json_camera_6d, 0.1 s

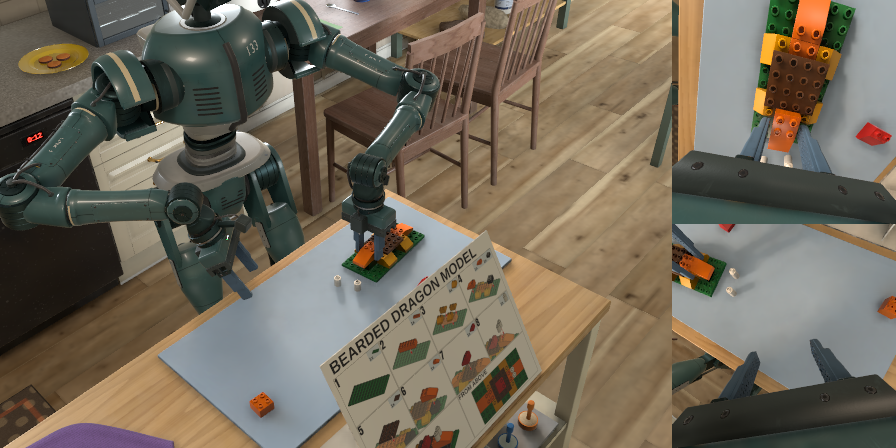R -173 108 1439, 49 70 53, -5 62 -78, 71. L 73 56 1600, 4 78 62, 79 36 -50, 40. Base. Camera 1088, -4 -79 -62
{"right": {"position": [-0.173, 0.108, 1.439], "rotation": [0.871, -0.356, -0.338, -0.049, 0.623, -0.781], "gripper": 0.071}, "left": {"position": [0.073, 0.056, 1.600], "rotation": [0.616, -0.507, 0.603, 0.787, 0.357, -0.503], "gripper": 0.040}, "base": [0.000, 0.000, 0.000]}

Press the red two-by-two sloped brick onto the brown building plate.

{"right": {"position": [-0.173, 0.108, 1.439], "rotation": [0.871, -0.356, -0.338, -0.049, 0.623, -0.781], "gripper": 0.071}, "left": {"position": [0.072, 0.056, 1.599], "rotation": [0.616, -0.506, 0.604, 0.787, 0.359, -0.502], "gripper": 0.045}, "base": [0.000, 0.000, 0.000]}
